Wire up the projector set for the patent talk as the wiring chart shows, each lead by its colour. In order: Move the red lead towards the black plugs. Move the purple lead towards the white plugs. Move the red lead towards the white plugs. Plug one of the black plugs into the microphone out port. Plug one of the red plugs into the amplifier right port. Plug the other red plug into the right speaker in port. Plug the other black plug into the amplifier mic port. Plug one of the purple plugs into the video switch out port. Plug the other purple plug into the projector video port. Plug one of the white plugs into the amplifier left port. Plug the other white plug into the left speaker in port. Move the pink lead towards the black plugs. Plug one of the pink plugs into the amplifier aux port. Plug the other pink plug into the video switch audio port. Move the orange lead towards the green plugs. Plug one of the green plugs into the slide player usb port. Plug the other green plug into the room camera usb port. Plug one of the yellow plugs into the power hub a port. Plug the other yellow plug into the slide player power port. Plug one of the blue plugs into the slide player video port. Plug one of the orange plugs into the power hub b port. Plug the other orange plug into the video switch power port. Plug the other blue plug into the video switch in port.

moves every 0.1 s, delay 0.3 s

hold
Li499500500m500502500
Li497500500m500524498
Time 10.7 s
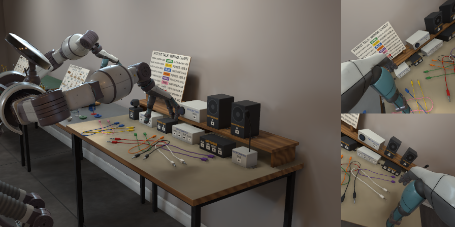C515 R488627719500600500588500548119t521486652i530630654m506630655e392590619 L414605866501600500412501452119t522514652i530370654m506370654e311591928

Li494500500m500554482
Li493500499m502567454
Lm503549448
Lm502522462
hold
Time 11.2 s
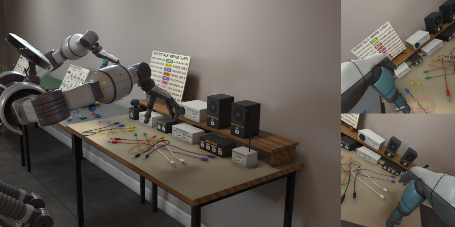C515 R488627719500600500588500548119t521486652i530630654m506630655e392590619 L414605866501600500412501452096t521514652i524372653m506424636e311591928

Lm500502492
Lm500500494
Ri499500500m500498500
Ri497500500m500476498
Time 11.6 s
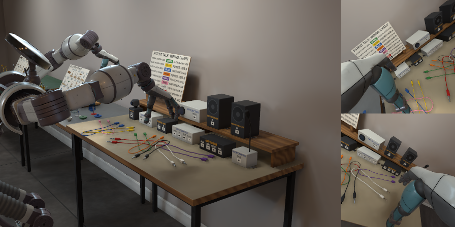C515 R488627719500600500588500548119t521486652i530630654m506630655e392590619 L414605866501600500412501452083t522514652i522374654m508446597e311591928

Ri494500500m501446482
Ri493500499m502433454
Rm502451448
Rm502478462
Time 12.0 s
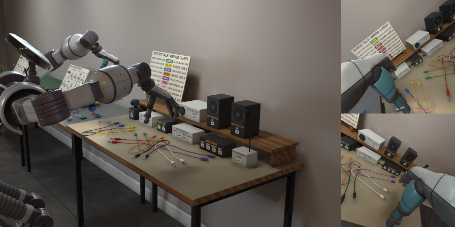C515 R488627719500600500588500548110t521486652i527630653m506604651e392590619 L414605866501600500412501452084t522514652i522374654m508445593e311591928

hold
Rm501498492
Rm500500494
R500498500 L500498500
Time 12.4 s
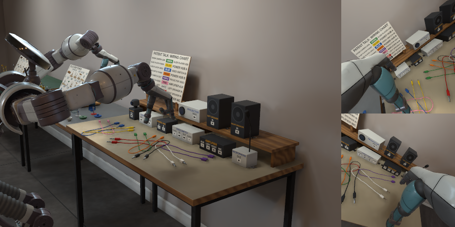C515 R488627719500600500588500548083t521486652i522625654m508555599e392590619 L414605866501600500412501452084t522514652i522374654m508445593e311591928

R500494500m500500498e501499499 L500494500e506505500
R499489500e501495499 L499489500e509506500
R500484500e501489499 L499484499e510502499
R500480500e500483500 L499480499e508495498
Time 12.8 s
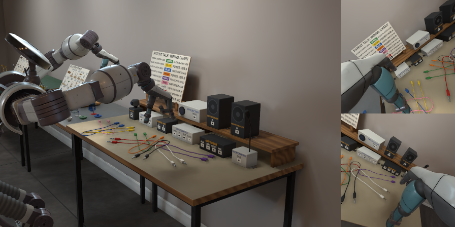C515 R488626719500600500588500548083t521486652i522625654m508555593e393590619 L414604866501600500412501452084t522514652i522374654m508445593e312591928

R500474499e499479500 L500475499e510493497
R499474499e499477500 L500474500e509492497
R500474500e498475500 L500475500e507488497
R500479501e498477500 L500479500501500500500e504487498
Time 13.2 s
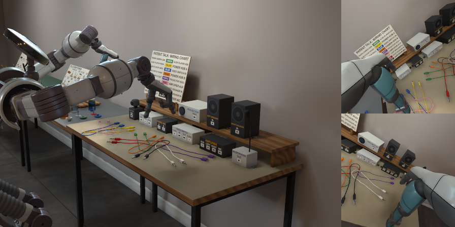C515 R488618719500600500588500548083t521486652i522625654m509554593e393584619 L413596865501600500412501452084t522514652i522374654m508445593e316590927

R500482500e498480500 L500482500e503489498
R500483500500500499500e498483499 L500483500e503490498
R500481500e498481499 L500482500e502488498
R500481500e499479499 L500481500e502486498
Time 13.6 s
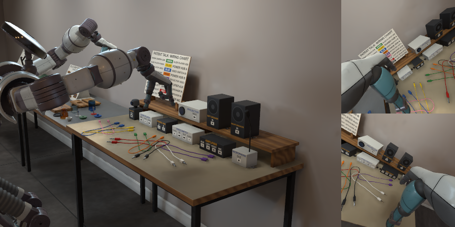C515 R488609719500600500588500548083t521486652i522625654m509554593e392574619 L413587865501600501412501452084t522514652i522374654m508445593e318586926

R500478500e498475500 L500478500e502484498
R500478500e498476500 L500478500e502485498
R500478500e498476500 L500478500e502485497
R500479500e498476500 L500479500500500499500e501484498
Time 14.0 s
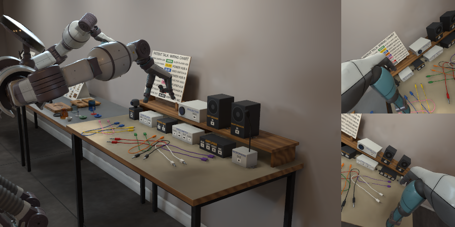C515 R488601719501600500588499548083t521486652i522625654m509554593e392566619 L413579865501600501412501452084t522514652i522374654m508445593e319580925

R500479500e498476500 L500479500e501484498
R500480500e498476500 L500480500e501484497
R500477500501500500500e497475500 L500477500e502483497
R500479500e497475500 L500479500e501483497
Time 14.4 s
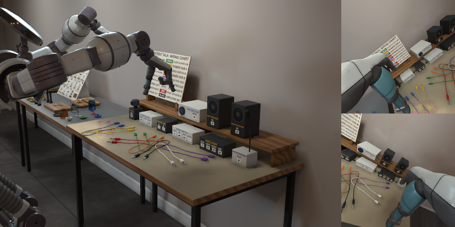C515 R488593719501600500588499548083t521486652i522625654m509554593e391556620 L413570865502600501412502452084t522514652i522374654m508445593e320574924

R500480500e497476500 L499481499e500484497
R500481500e498476500 L499482499e500484497
R500479500e497474500 L500480500e500483496
R500479499e497473500 L500478500e500483496
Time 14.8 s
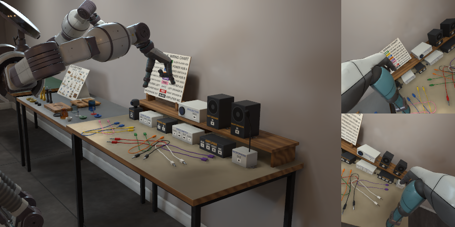C515 R488584719501600500588499548083t521486652i522625654m509554593e390546620 L413562865502600501412502452084t522514652i522374654m508445593e320567923

R500479499e496471500 L500478500e499482495
R499478500e496469500 L500478500e499482495
R500478500500500499500e496467501 L500479500e498482494
R500480500e496466502 L500481500e497484494
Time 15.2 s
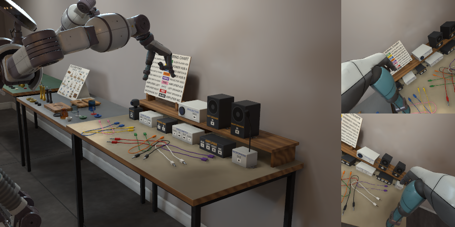C515 R488576719501600500588499548083t521486652i522625654m509554593e389535620 L413553865502600501412502452084t522514652i522374654m508445593e320561922

R501485500500500500500e497466502 L501485500e496486494
R501491501500500501500e498470503 L501491501500500501500e496490494
Re500481503 L502497501e500499495
R501503501499500501500 L502503501e503506497
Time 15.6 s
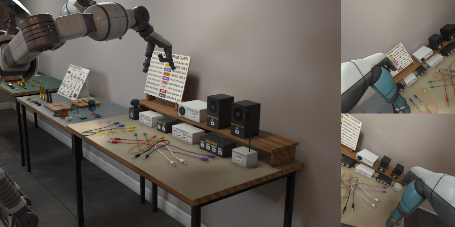C515 R488568719501600500588499548083t521486652i522625654m509554593e387521621 L413546865502600501412502452084t522514652i522374654m508445593e319554919

L502503501e503508499
L501498501500500500500e502501499
hold
L498498499
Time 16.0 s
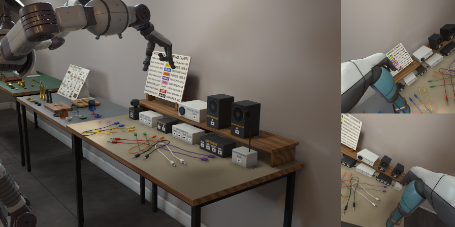C515 R488569719499600499588501548083t521486652i522625654m509554593e388516622 L414546866501600500412501452084t522514652i522374654m508445593e319555918

hold
hold
L502498501500500499500
L504498503501499498500
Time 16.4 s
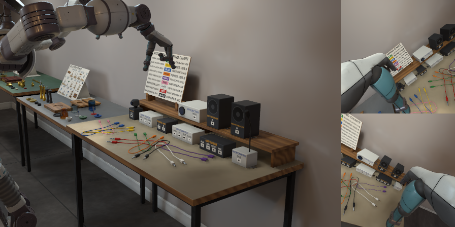C515 R488568719500600499588500548083t521486652i522625654m509554593e388515622 L414546866501600500412501452084t522514652i522374654m508445593e319555918

L506497505502499496500
L508496507503499494500e493496503
L510495509504499492500e490495504
L512493511505499491500e490495504
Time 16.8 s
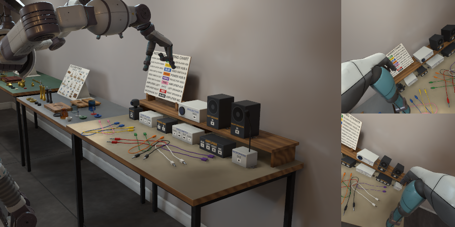C515 R488568719500600499588501548083t521486652i522625654m509554593e388515622 L415545867503600501413503452084t522514652i522374654m508445593e319555918

L514492513506499490500e491497503
Re501504499 L515490515507499489500e489496504
L516488517508500487500e486496505
L517486519510500486500e484496506
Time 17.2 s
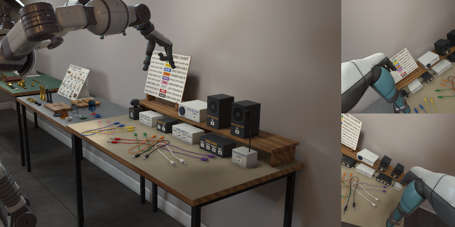C515 R488568719500600499588500548083t521486652i522625654m509554593e388515622 L421543871514599508414516451084t522514652i522375654m508445593e315553919

L516484520511501485500e484496505
L515481521513501484500e481495506
L514479520514502483500e480495506
L513476520516503483500e478495506
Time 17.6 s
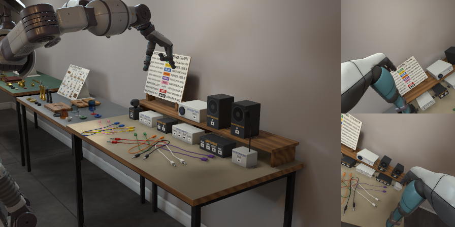C515 R488567719500600499588500548083t521486652i522625654m509554593e388516622 L428537879531593520419537455084t522514652i522375654m508445593e310551921

L511474518518504483500e477496506
L509473516520505483500e475496506
L506474513522507484500e474496505
L503474510524508485500e473496505
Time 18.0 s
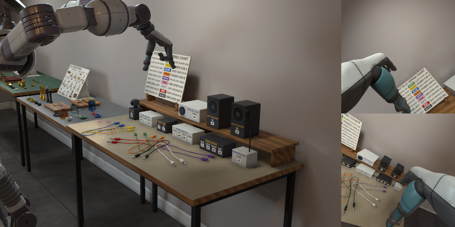C515 R488567719500600499588500548083t521486652i522625654m509554593e388517622 L434527888552577537429563468084t522514652i522375654m508445593e302549923

L500475505526509486500e472497505
L498479499527510487500e472498504
L496481494530511489500e471496503
L494486489533512492500e470497503
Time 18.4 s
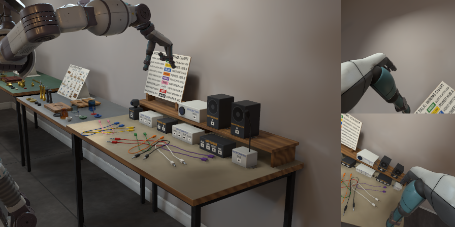C515 R488568719500600499588501548083t521486652i522625654m509554593e388517622 L437516892569550552442581498084t522514652i522375654m508445593e292547925

L493496483536512495500e472500503
L493502478538513497500e474500502
L493509474541512499500e477500501
L493518472544512500500e478501501
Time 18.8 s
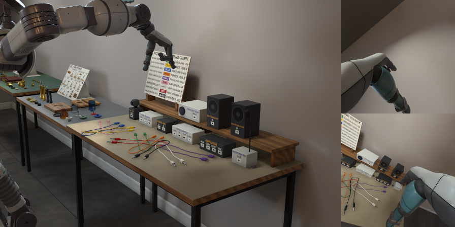C515 R488568719500600499588500548083t521486652i522625654m509554593e388517622 L435509888581517556455578543084t522514652i522375654m508445593e281546926

L493525471546512501500e481500500
L492533473547511503500
L492540474549511503500
L490547477549511504500
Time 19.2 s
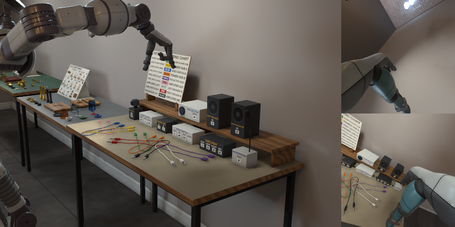C515 R488568719500600499588500548083t521486652i522625654m509554593e388516622 L432513877589486543465539585084t521514652i522375654m508445593e273546927

L489554482549511505500
L487558488549511505500
L485564494549512506500e489499499
L482567501548513508500
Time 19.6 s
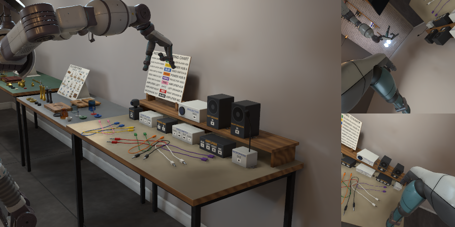C515 R488567719500600499588500548083t521486652i522625654m509554593e388516622 L429531866594469514478474594084t521514652i522375654m508445593e267546926

L480568509546512509500
L477567517545512510500
L475567522543513511500
L472564529542513513500
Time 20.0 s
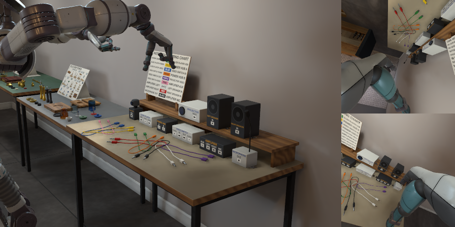C515 R488567719500600500588500548083t521486652i522625654m509554593e388517622 L422558865596479480495419559084t521514652i522375654m508445593e262546926

L470561534540512514500
L468556538538511515500e490499499
L466551541536511515500e492498498
L465545544534511516500e493498498
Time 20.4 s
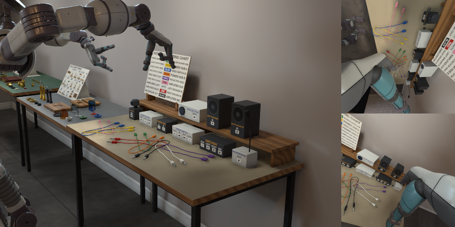C515 R488567719500600499588500548083t521486652i522625654m509554593e388517622 L411585875591512460515401503084t521514652i522375654m508445593e257548926

L464540545531510517500e492500499
Re500500500 L464534545529508518500e494500499
L464529545527507518500e496501499
L465520543526506517500
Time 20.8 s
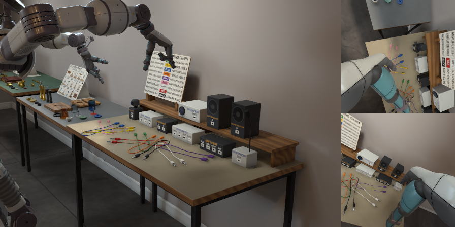C515 R488567719500600499588500548083t521486652i522625654m509554593e388516622 L396606892578549461530416455084t521514652i522375654m508445593e252548925

L464520541523505518500
L466514538521504517500
L469509535519504516500
L470506531517503515500
